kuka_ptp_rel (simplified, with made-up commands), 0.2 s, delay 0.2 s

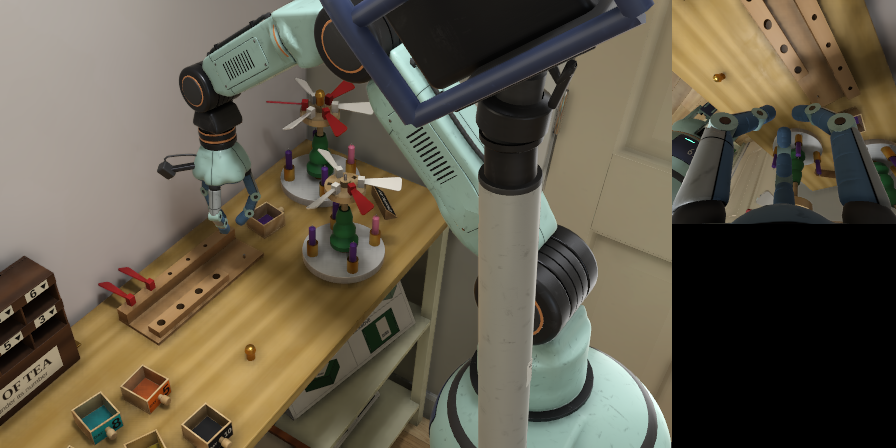R joints 5 33 88 6 58 62, 512 -28 940, -10 8 -99, 34 -93 -11, 23, tips 0 -20 146, 17 9 146, -16 10 146. Torso joints 271. Base. Camera -197 725 1815, 41 -63 -65, -83 -55 1

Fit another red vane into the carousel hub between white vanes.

PTP_REL {A1 -2.95, A2 4.72, A3 -6.03, A4 -1.56, A5 1.14, A6 -14.72}
